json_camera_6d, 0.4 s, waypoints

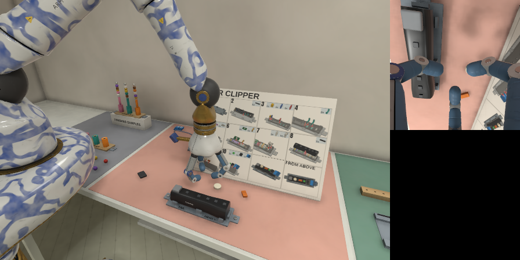R 28 135 635, 2 90 44, 74 -31 60, 37, tips 0 -26 133, 23 13 133, -24 14 133. Base. Camera 467, -2 -90 -44
{"arm": {"position": [0.028, 0.135, 0.635], "rotation": [-0.670, -0.316, 0.672, 0.743, -0.307, 0.596], "gripper": 0.037, "thumb": [0.000, -0.026, 0.133], "index": [0.023, 0.013, 0.133], "middle": [-0.024, 0.014, 0.133]}, "base": [0.000, 0.000, 0.000]}

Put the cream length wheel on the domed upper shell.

{"arm": {"position": [0.081, 0.150, 0.663], "rotation": [-0.698, -0.300, 0.651, 0.716, -0.326, 0.617], "gripper": 0.035, "thumb": [0.000, -0.026, 0.132], "index": [0.022, 0.013, 0.133], "middle": [-0.023, 0.013, 0.133]}, "base": [0.000, 0.000, 0.000]}
